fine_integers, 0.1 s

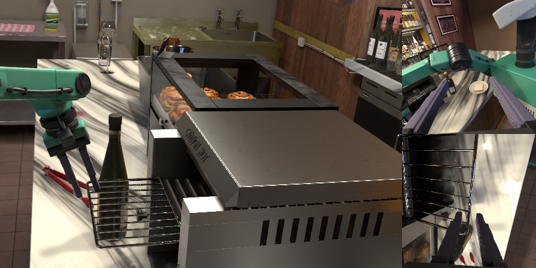R 566 -276 226, 9 -32 -94, -26 91 -33, 26. L 331 59 505, -47 -86 -18, -86 49 -13, 80. Camera -406 -481 743, 93 -2 -36, 1 -100 8
56593,-27640,22598,-4306,30238,-5183,2600,33110,5885,50501,8347,-16358,8657,8000

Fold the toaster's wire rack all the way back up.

56735,-27913,22082,-4300,30233,-5143,2600,33121,5780,50528,8343,-16374,8654,8000
